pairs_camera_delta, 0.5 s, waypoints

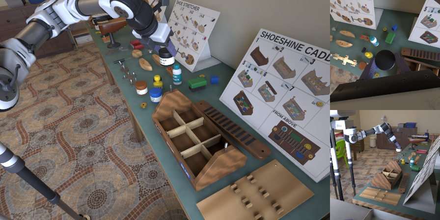R 3 -203 636, 42 26 87, 81 33 -49, 53. Base. Camera 514, -9 -75 -66

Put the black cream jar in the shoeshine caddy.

position x=-5 y=+81 z=-84 rotation rx=+0.1 ry=-0.6 rz=-0.6 grip=-10 | base forward=+0 left=+0 turn_left=+0.0
